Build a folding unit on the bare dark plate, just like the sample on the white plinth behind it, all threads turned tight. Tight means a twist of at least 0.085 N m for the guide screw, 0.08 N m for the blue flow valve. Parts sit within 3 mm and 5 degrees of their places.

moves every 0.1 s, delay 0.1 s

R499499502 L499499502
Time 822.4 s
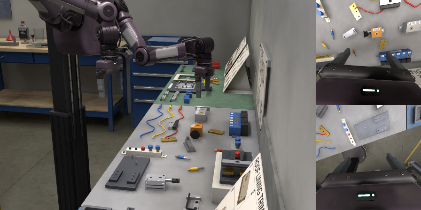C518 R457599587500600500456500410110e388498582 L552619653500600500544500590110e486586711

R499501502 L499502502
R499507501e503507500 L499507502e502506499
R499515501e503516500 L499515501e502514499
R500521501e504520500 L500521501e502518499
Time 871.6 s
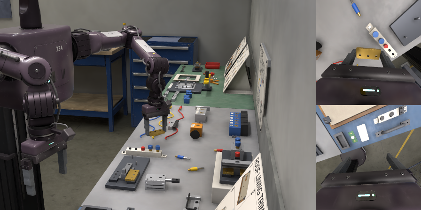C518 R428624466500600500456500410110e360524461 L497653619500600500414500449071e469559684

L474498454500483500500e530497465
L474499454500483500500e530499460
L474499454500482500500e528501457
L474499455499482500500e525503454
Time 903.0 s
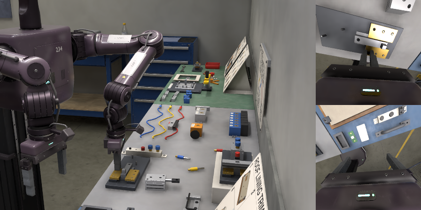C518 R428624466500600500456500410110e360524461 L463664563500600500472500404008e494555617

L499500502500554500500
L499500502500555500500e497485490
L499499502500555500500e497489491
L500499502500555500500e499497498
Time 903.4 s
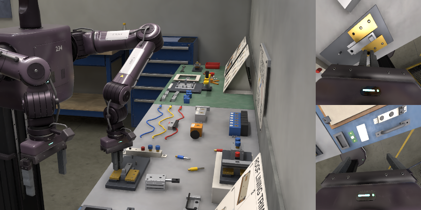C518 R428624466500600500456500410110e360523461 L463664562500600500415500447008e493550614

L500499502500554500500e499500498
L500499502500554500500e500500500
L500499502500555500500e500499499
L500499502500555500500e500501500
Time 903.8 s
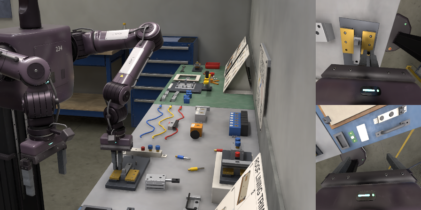C518 R428624466500600500456500410110e360523461 L463664562500600500407500537008e493549613

L500499502500555500500e500501500
L500499502500555500500e500502500
L500499502500555500500
L500499502500554500500
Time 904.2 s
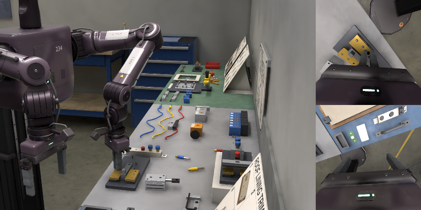C518 R428624466500600500456500410110e360523461 L463664563500600500465500594008e492548613

L500499502500554499500
L500499502500543499500
L500499502500520500500
L500499502500505500500
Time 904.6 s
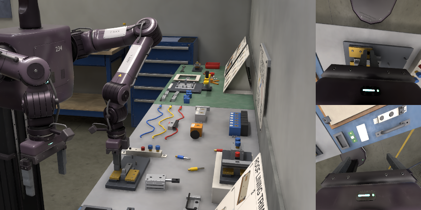C518 R428624466500600500456500410110e360523461 L463664563500600500523500597008e491544610

hold
hold
L500499502500499500510
L500499502500499500507
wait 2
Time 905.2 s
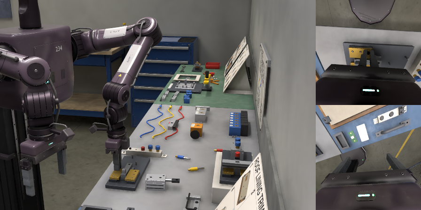C518 R428624466500600500456500410110e360523461 L463664563500600500524500597010e491544610

hold
hold
L499499500500488500500
L499500500500468500500
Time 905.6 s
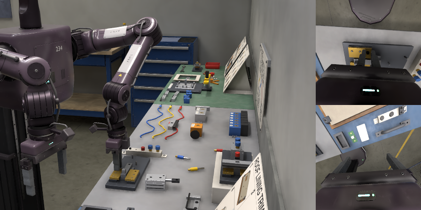C518 R428624466500600500456500410110e360523461 L463664563500600500516500599015e491544610

L499500501500453500500
L500500502500448500500e503513507
L500500502500448500500
L499499501500449500500
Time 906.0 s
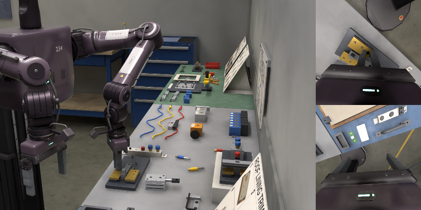C518 R428624466500600500456500410110e360524461 L463664563499600500445500583015e493550614

L499499501500448499500
L500500501500448499500
L500500501500448500500
L500500501500448500500
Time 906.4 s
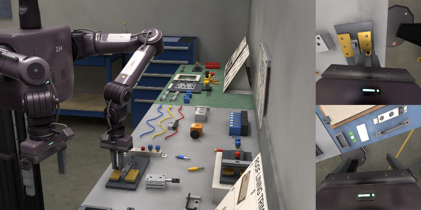C518 R428624466500600500456500410110e360524461 L463664563500600500402500519015e494557618

L499499501500448500500e501511505
L499499501500448500500
L500500501500448500500
L499500502500449500500
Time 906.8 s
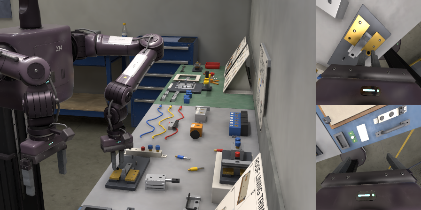C518 R428624466500600500456500410110e360523461 L463664563500600500412500452015e494560620

L499499501500449499500e500511504
L500500501500448499500
L500500501500448500500
L500499501500448500500e499507502
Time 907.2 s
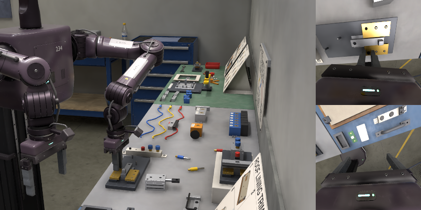C518 R428624466500600500456500410110e360523461 L463664563500600500472500404015e494566622

L499499502500448500500e500497498
L499500501500448500500
L499500501500448500500e500500499
L500500501500448500500e500496497
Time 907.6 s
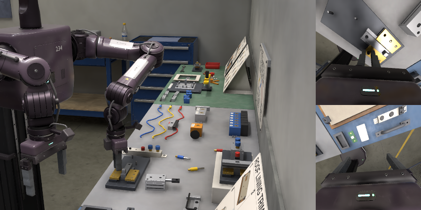C518 R428624466500600500456500410110e360523461 L463664563500600500549500413015e494568623

L500499501500449500500
L499499501500449500500e500503501
L499500502500448500500e500498498
L499500502500448500500
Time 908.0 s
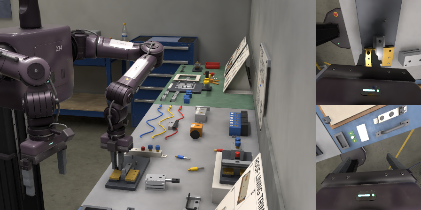C518 R428624466500600500456500410110e360523461 L463664563500600500596500473015e494568623

L500499501500460500500
L500499501500481500500
hold
hold
